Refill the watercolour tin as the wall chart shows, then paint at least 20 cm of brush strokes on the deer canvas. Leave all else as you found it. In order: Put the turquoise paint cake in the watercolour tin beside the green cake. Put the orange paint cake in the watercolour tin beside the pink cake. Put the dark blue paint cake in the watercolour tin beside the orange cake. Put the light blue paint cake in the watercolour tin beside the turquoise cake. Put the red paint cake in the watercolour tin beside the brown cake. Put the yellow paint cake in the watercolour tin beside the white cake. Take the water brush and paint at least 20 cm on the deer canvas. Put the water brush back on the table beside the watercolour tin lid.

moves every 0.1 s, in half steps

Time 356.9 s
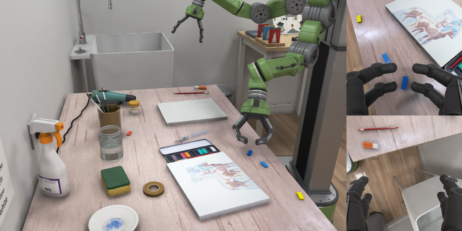C525 R514585680469595491405470510126t518426647i518574647m482574647r482426647e604559684 L559635488483580442404500528024t518520631i518480631m482480630r482520631e625584578

hold
L500514498
L499532496
L499534498
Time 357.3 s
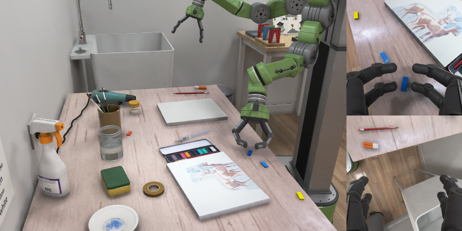C525 R514585680469595491405470510126t518426647i518574647m482574647r482426647e604559684 L559638488483580442404500528024t518520631i518480631m482480630r482520631e625584578

L500526500
L501514502
hold
hold
hold
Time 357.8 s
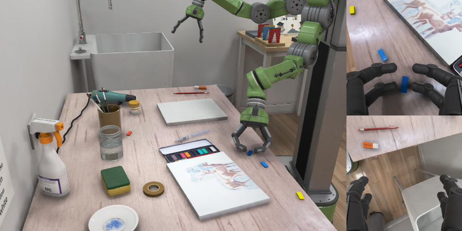C525 R514585680469595491405470510126t518426647i518574647m482574647r482426647e604559684 L559642488483580442404500528024t518520631i518480631m482480630r482520631e624585578

hold
hold
L500498498
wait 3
Lt500494500i500505500m500505500r500495500
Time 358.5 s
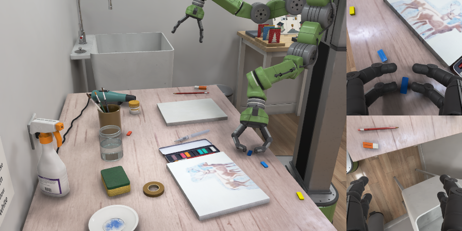C525 R514585680469595491405470510126t518426647i518574647m482574647r482426647e604559684 L558642487483580442404500528024t518520631i518480631m482480630r482520631e624585577

hold
Li500505500m500505500r500495500
Lt500497500i500505500m500505500r500495500
Lt500498500i500505500m500505500r500495500
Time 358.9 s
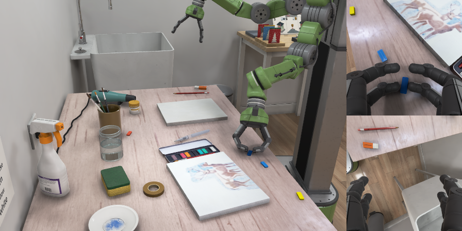C525 R514585680469595491405470510126t518426647i518574647m482574647r482426647e604559684 L558642487483580442404500528012t518514631i518486631m482486630r482514631e624585577

Lt500497500i500505500m500505500r500495500
Lt500497500i500505500m500505500r500494500
Lt500496500i500505500m500501500r500499499
Lt500496500i500505500m500500499
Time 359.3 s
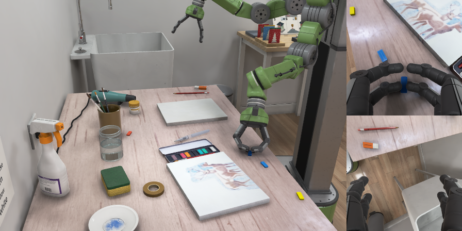C525 R514585680469595491405470510126t518426647i518574647m482574647r482426647e604559684 L558642487483580442404500528004t518511631i518491631m482489631r482511632e624585577

Lt500496500i500504500m500500499
Lt500496500i500503500
Lt500500499i500502499m500502499r500498499
Lt500499498i500503497m500504498r500496498
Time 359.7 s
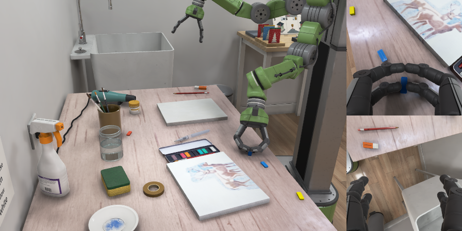C525 R514585680469595491405470510126t518426647i518574647m482574647r482426647e604559684 L558642487483580442404500528000t518508631i518494631m482488631r482511631e624585577

hold
Lt500498499i500504498m500505498r500495498
hold
hold
hold
